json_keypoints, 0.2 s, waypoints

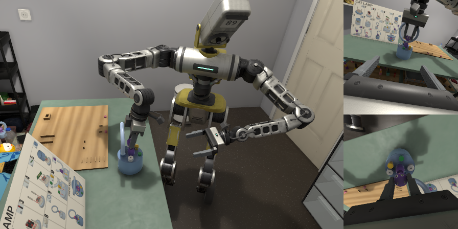R 490 -225 141, 8 -19 -98, 92 40 0, 33. L 419 13 129, 40 -89 -21, -91 -41 -1, 110. Base. Camera 1208 40 798, -82 -13 -56, -22 97 9
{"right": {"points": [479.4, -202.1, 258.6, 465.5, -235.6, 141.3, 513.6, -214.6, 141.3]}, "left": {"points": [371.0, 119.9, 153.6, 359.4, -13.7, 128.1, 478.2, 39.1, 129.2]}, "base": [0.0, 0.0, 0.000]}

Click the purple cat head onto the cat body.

{"right": {"points": [479.9, -204.4, 253.1, 469.7, -234.5, 135.4, 508.8, -217.8, 135.5]}, "base": [0.1, 0.0, 0.000]}
